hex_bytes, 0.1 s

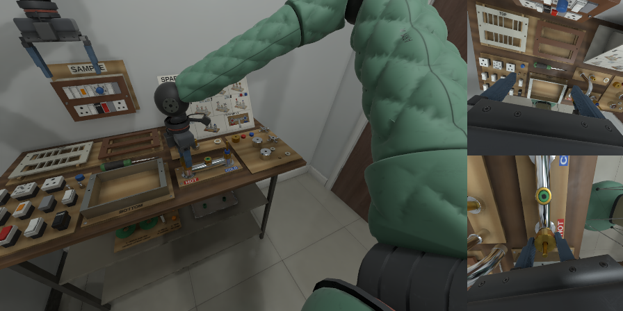R -161 372 443, 0 100 0, 57 0 -82, 38. L -470 118 545, 0 100 0, 92 0 39, 110. Base. Head -23 38. Camera 1294, 0 62 78, 100 0 0

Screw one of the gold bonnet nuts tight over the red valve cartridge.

800800800800800800C2D800800800800800800000800800800800800
